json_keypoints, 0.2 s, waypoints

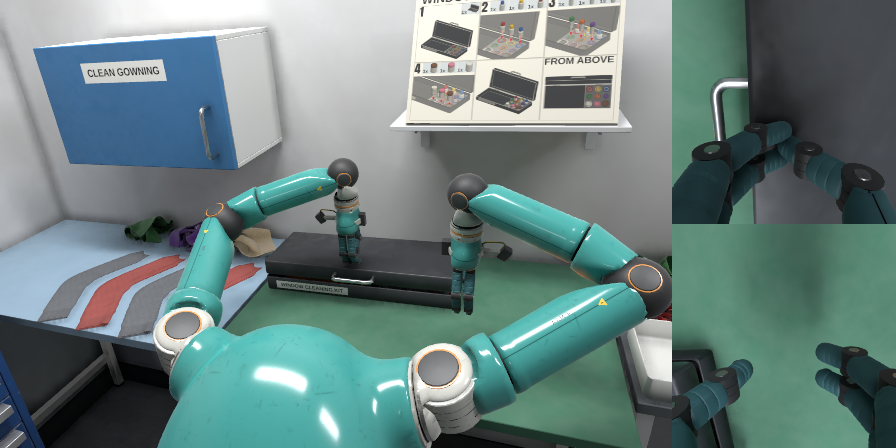R 396 -232 133, 9 0 -100, -100 0 -9, 49, tips 0 -34 146, 12 33 147, -12 33 147. L 556 56 106, 11 -1 -99, 99 -1 11, 0, tips 0 4 143, 12 -2 146, -12 -3 145. Base. Camera -465 -302 698, 85 33 -42, 33 -94 -8
{"right": {"points": [385.2, -232.5, 252.1, 430.8, -232.5, 135.9, 361.7, -232.2, 129.5], "thumb": [0.0, -33.6, 145.7], "index": [11.5, 32.9, 146.9], "middle": [-11.5, 32.9, 147.0]}, "left": {"points": [543.3, 56.7, 225.1, 566.1, 55.4, 106.9, 546.2, 55.6, 104.8], "thumb": [0.0, 3.9, 143.5], "index": [11.5, -2.5, 145.6], "middle": [-11.5, -3.3, 145.0]}, "base": [0.0, 0.0, 0.000]}

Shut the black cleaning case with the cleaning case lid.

{"right": {"points": [385.1, -232.6, 252.3, 431.0, -232.6, 136.0, 361.4, -232.2, 129.6], "index": [11.5, 32.7, 146.9], "middle": [-11.5, 32.7, 147.0]}, "left": {"points": [543.2, 56.8, 225.5, 566.3, 55.6, 107.3, 546.4, 55.7, 105.2], "thumb": [0.0, -7.2, 138.1], "index": [11.5, 7.0, 140.9], "middle": [-11.5, 5.2, 141.3]}, "base": [-0.1, 0.0, 0.000]}
